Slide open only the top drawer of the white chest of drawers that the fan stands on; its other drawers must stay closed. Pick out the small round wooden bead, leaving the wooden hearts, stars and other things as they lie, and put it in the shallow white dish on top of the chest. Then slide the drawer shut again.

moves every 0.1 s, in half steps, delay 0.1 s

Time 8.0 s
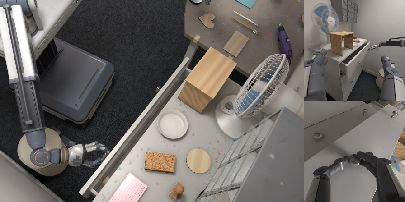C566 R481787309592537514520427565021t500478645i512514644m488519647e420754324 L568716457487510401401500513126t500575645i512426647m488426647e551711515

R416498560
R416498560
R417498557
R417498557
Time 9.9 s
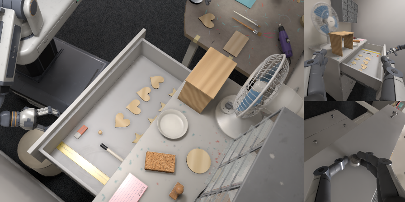C566 R436786342592537514520426565023t500477645i512514644m488521647e383751355 L568716457487510401401500513126t500575645i512426647m488426647e551711515

Rt500497500i500504500m500503499
R497496499t500493500i500512501m500509499
R482490498t500493500i500517502m500511499
R466484496t500494500i500515502m500508500
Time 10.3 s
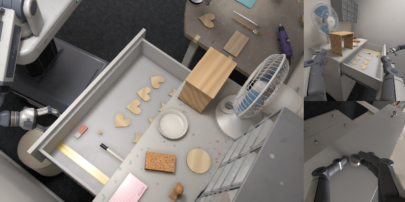C566 R435786342592537514520426565034t500472645i512521645m488526647e382750355 L568716457487510401401500513126t500575645i512426647m488426647e551711515

R461478493501500502500i500508501m500503500
R464468490502498506500
R475448484507496512500
R484428480512496519500
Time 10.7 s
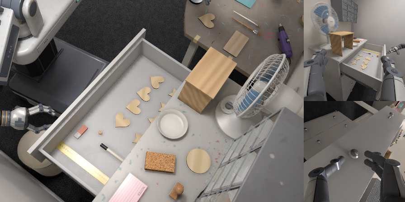C566 R427780340590540515522426564047t500468645i512532646m488532646e377743352 L568716457487510401401500513126t500575645i512426647m488426647e551711515

R494408479512496525500
R500396478513496529500
R511402483512500532500
R522418485509504531500
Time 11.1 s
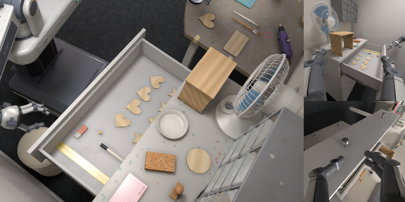C566 R426761335580556522536427557047t500468645i512532646m488532646e382719346 L568716457487510401401500513126t500575645i512426647m488426647e551711515

R536438488505506530500
R549454488502508529500
R562472487501512530500
R572490488499514530500
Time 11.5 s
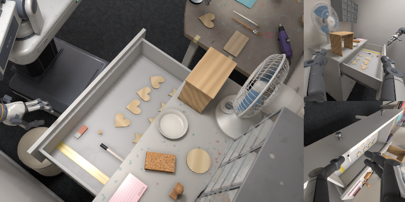C566 R434749332565573520556436552047t500468645i512532646m488532646e397704345 L568716457487510401401500513126t500575645i512426647m488426647e551711515

R584508490495518532500
R587526493494520534500
R584546502493522533500
R580560508490524531500
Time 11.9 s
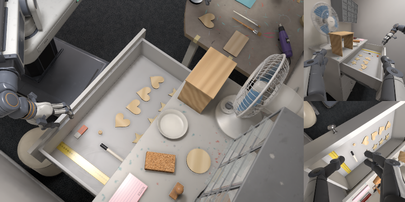C566 R452753330546588510577455545047t500468645i512532646m488532646e420702349 L568716457487510401401500513126t500575645i512426647m488426647e551711515

R574572515490526531500
R569578519490526531500
R563578519490524530500
R556570519490522525500
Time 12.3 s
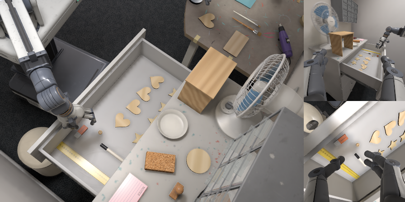C566 R468770332524597496592479532047t500468645i512532646m488532646e443712357 L568716457487510401401500513126t500575645i512426647m488426647e551711515

R542552516493518520500
R528534511494512513500
R513516506
hold
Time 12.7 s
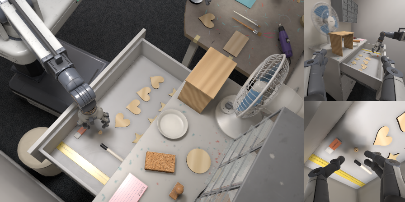C566 R476781335509599489597493522047t500468645i512532646m488532646e454718361 L568716457487510401401500513126t500575645i512426647m488426647e551711515

R498498501500500500500
hold
hold
R499512498t500503500i500496500m500496500
R502526495502500499500t500504500m500495500
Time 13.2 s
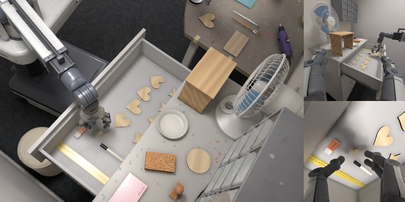C566 R476781335509599489597493522047t500468645i512532646m488531646e454719361 L568716457487510401401500513126t500575645i512426647m488426647e551711515

R504536494t500504500i500496500
R504540494t500504500i500496500m500495500
R503544492t500504500i500496500m500495500
R503542492t500504500i500496500
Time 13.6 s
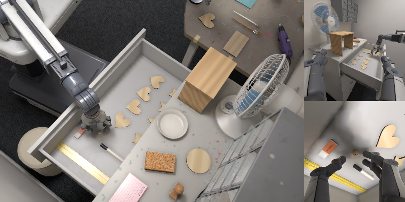C566 R477790334509599490597493522037t500472645i512527646m488526646e455726359 L568716457487510401401500513126t500575645i512426647m488426647e551711515

R504536494i500498500
R503526497t500511497i500492498m500492498
R499514498t500502500i500499500m500498500
R500508500502502499500t500508498i500494499m500494498
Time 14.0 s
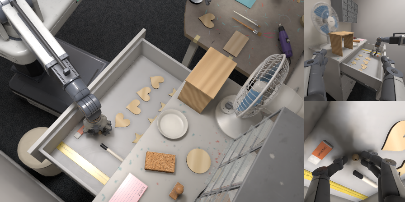C566 R478797333509599490597493522025t500479644i512522645m488520646e456730357 L568716457487510401401500513126t500575645i512426647m488426647e551711515

Rt500495502i500502501m500504501
Rt500495503
Rt500498503i500498501m500499501
R501504502t500500502
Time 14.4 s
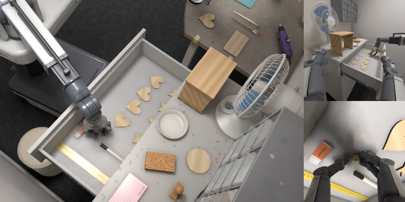C566 R478797332509599490598494521025t500479644i512522646m488522646e456730357 L568716457487510401401500513126t500575645i512426647m488426647e551711515

R500504504t500502501
Rt500503501i500495500m500496500
Rt500503501i500495500m500496500
Rt500503500i500495500m500496500
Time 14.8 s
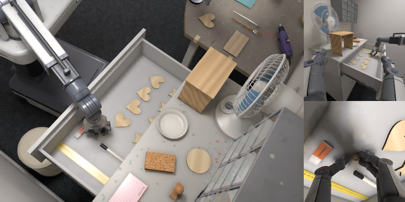C566 R478796333508599490598494521019t500481645i512517646m488517646e456730357 L568716457487510401401500513126t500575645i512426647m488426647e551711515

Rt500504500i500495500m500496500
R501506504t500504500i500495500m500496500
Ri500495500m500496500
Rt500504500i500495500m500496500
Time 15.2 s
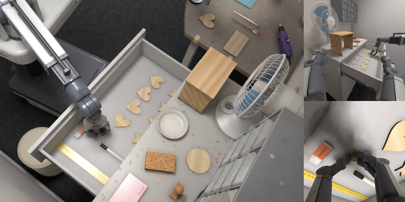C566 R478796333508599490598494521012t500483645i512512647m488513646e456730358 L568716457487510401401500513126t500575645i512426647m488426647e551711515

Rt500499500i500499500m500495500
Rt500502499i500498499m500499499
Rt500506498i500496498m500497498
R501504502t500509497i500494497m500496497
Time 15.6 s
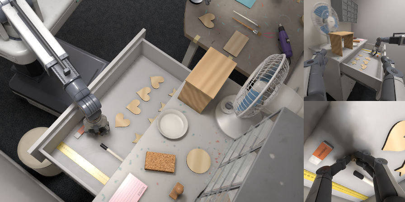C566 R478796333509599490598494521010t500483645i512510647m488511646e456730358 L568716457487510401401500513126t500575645i512426647m488426647e551711515

R501500502
R501496502i500495498
R499490503
R497482503t500504499i500497499m500497499
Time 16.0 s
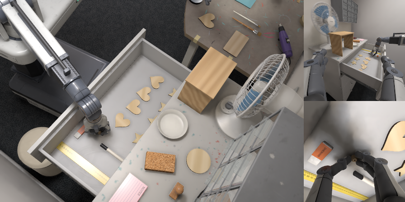C566 R478796333509599490598493521008t500485644i512509646m488511646e456730358 L568716457487510401401500513126t500575645i512426647m488426647e551711515

R497476503
R497476503
R497478503
R497486503
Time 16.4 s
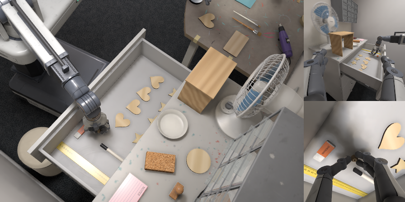C566 R478791334509599490598493521009t500484645i512509646m488511646e456726358 L568716457487510401401500513126t500575645i512426647m488426647e551711515

R498494501
hold
hold
R501478504499498498500
R508456505499494498500
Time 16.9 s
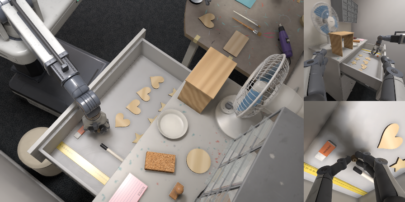C566 R478789334510599490597493521009t500484645i512509646m488511646e455724359 L568716457487510401401500513126t500575645i512426647m488426647e551711515

R528440506497490499500
R550430507497484497500
R564424506499480496500
R575424506499478496500
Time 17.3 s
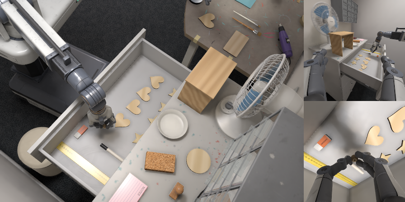C566 R488775335512599490594491532009t500484645i512509646m488511646e462713359 L568716457487510401401500513126t500575645i512426647m488426647e551711515

R581426506498480494500
R583426505498480494500
R585428504499480496500
R584430502499480496500
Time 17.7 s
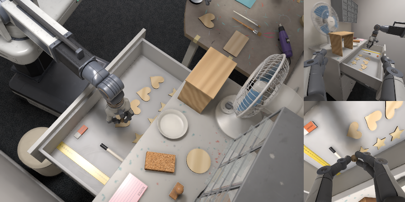C566 R506759336517598491588489546009t500484645i512509646m488511646e477701358 L568716457487510401401500513126t500575645i512426647m488426647e551711515

R586432502496480495500
R588436501496480495500
R593442497498480494500
R596450494498480494500
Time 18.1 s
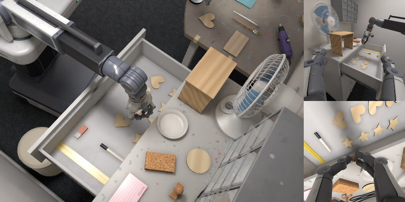C566 R527745336521597492580488559009t500484645i512509646m488511646e493689356 L568716457487510401401500513126t500575645i512426647m488426647e551711515

R590462490498480494500
R580476487498482494500
R560490484499488496500
R539502485499494498500
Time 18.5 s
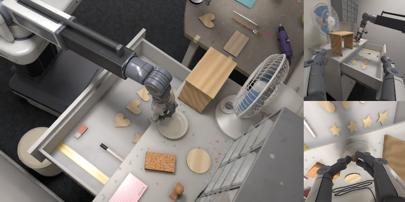C566 R544740333524597493571487569009t500484645i512509646m488511646e508685351 L568716457487510401401500513126t500575645i512426647m488426647e551711515

R518502491
hold
hold
hold
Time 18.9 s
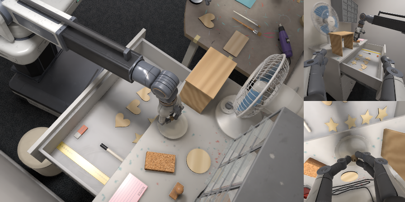C566 R547741332525597494570487570009t500484645i512509646m488511646e511685350 L568716457487510401401500513126t500575645i512426647m488426647e551711515

hold
R503512497
R506528493
R507538491
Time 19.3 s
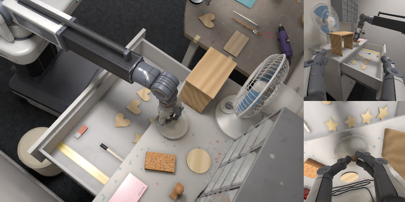C566 R548744331525597494570487570009t500484645i512509646m488511646e512688349 L568716457487510401401500513126t500575645i512426647m488426647e551711515

R507540491497500499500
R504536494
R502528499
R500516500
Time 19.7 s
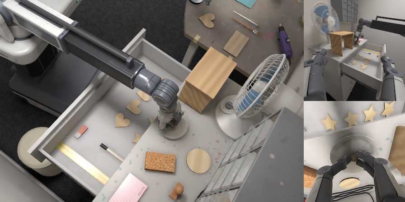C566 R549753330525596493570487570009t500484645i512509646m488511646e513695348 L568716457487510401401500513126t500575645i512426647m488426647e551711515

hold
Rt500505498
Rt500506498i500495498m500496499
R498500501t500505499i500496499
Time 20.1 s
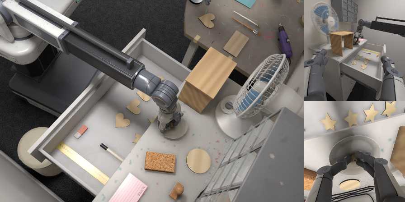C566 R549753330525596492570487570008t500485644i512510646m488511646e513696348 L568716457487510401401500513126t500575645i512426647m488426647e551711515

R497498499t500501500i500499500m500499500
R497496499t500499500i500501500m500501500
Rt500497500i500502500m500502500
R498494501t500496500i500503500m500503500
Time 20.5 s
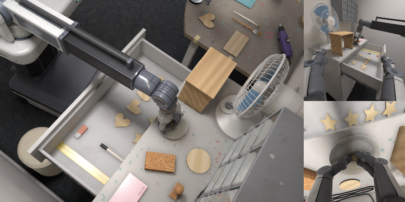C566 R549753329525597493570487570011t500484644i512511647m488513646e513696348 L568716457487510401401500513126t500575645i512426647m488426647e551711515

R498490501t500495500i500504500m500504500
R497484503t500495501i500508500m500506500
R491474505t500498501m500505500
R480464510498500501500m500504500
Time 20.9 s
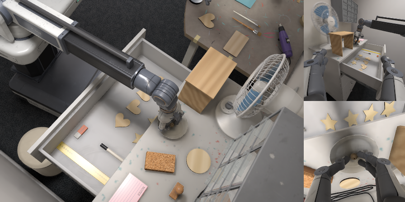C566 R549750330525596493570487570022t500479645i512518647m488518646e512693349 L568716457487510401401500513126t500575645i512426647m488426647e551711515

R462464519494500502500
R447472531493500503500
R431482550489502504500
R422488566485502506500
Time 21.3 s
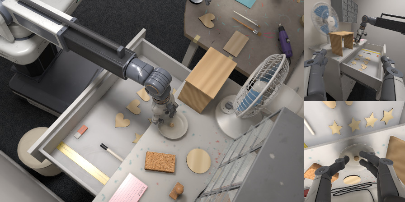C566 R538744336523596487571493570023t500479646i512520647m488520646e503689358 L568716457487510401401500513126t500575645i512426647m488426647e551711515

R423494580484502508500
R433498587482504509500
R442500595480504510500
R448502599481502512500
